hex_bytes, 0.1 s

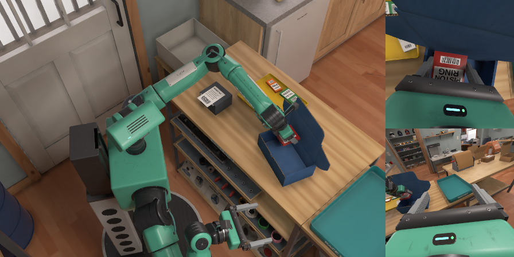R 158 1200 480, 95 18 26, 27 -1 -96, 110. L 349 1412 964, 47 86 19, 37 0 -93, 80. Base. Camera 2404, -4 81 58, 100 5 0

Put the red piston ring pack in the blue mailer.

8008008008008008000007D7803849800800800604800800800
